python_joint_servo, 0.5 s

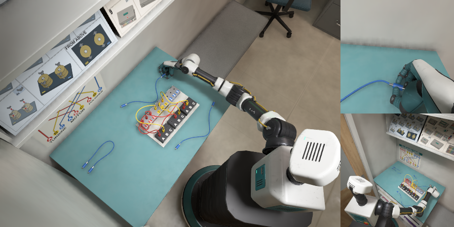R joints 27 48 60 62 -48 22, 551 -595 1, 36 43 -83, 77 -64 0, 2, tips 18 34 107, 19 57 108, 6 44 65, -10 42 58, -22 41 52. Torso joints 340. Base. Camera 448 212 1272, 2 -41 -91, -99 -15 5
arm.servo_j([0.471, 0.844, 1.043, 1.076, -0.833, 0.386])
arm.gripper.move(0.002)
arm.move_thumb(0.018, 0.034, 0.107)
arm.move_index(0.019, 0.057, 0.108)
arm.move_middle(0.006, 0.044, 0.065)
arm.move_ring(-0.010, 0.042, 0.058)
arm.move_little(-0.022, 0.041, 0.052)
torso.move(0.340)
base.move(0.000, 0.000, 0.000)

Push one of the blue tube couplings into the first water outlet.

arm.servo_j([0.470, 0.842, 1.041, 1.075, -0.832, 0.385])
arm.gripper.move(0.000)
arm.move_thumb(0.019, 0.038, 0.105)
arm.move_index(0.019, 0.054, 0.106)
arm.move_middle(0.006, 0.044, 0.066)
arm.move_ring(-0.010, 0.042, 0.059)
arm.move_little(-0.021, 0.041, 0.052)
